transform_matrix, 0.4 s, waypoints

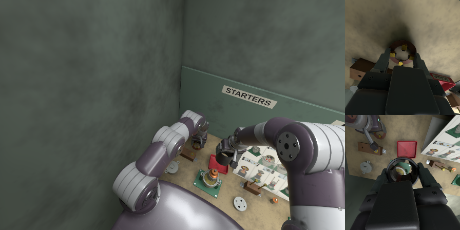R 430 -43 271, 20 8 -98, 37 -93 0, 80. L 544 126 23, -1 0 -100, 30 -95 0, 64. Base. Camera 13 38 929, 57 32 -76, 48 -88 0
right matrix: 0.908 0.367 0.202 0.430 0.359 -0.930 0.079 -0.043 0.217 0.001 -0.976 0.271; gripper: 0.080
left matrix: 0.953 0.303 -0.008 0.544 0.303 -0.953 0.002 0.126 -0.007 -0.004 -1.000 0.023; gripper: 0.064
base: 0.000 0.000 0.000

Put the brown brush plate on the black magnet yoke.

right matrix: 0.849 0.493 0.191 0.352 0.481 -0.870 0.107 -0.032 0.219 0.001 -0.976 0.309; gripper: 0.071
left matrix: 0.953 0.303 -0.006 0.544 0.303 -0.953 0.003 0.126 -0.005 -0.005 -1.000 0.023; gripper: 0.054
